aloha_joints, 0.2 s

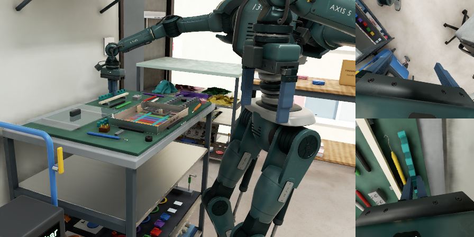R joints 78 62 -106 50 -76 66 -59, 473 -582 871, 1 0 -100, 70 -72 0, 11. L joints 19 86 -4 105 90 -105 16, 360 478 1089, 0 0 -100, 0 100 0, 110. Torso joints 458. Base. Camera 725 993 1251, -34 -89 -30, -94 34 4
[0.326, 1.507, -0.072, 1.834, 1.578, -1.833, 0.277, 1.00, 1.368, 1.081, -1.854, 0.864, -1.328, 1.153, -1.026, 0.10, 0.458, 0.000, 0.000, 0.000]

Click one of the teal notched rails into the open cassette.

[0.323, 1.509, -0.071, 1.834, 1.579, -1.830, 0.277, 1.00, 1.443, 1.126, -1.851, 0.936, -1.370, 1.214, -0.988, 0.00, 0.458, 0.000, 0.000, 0.000]
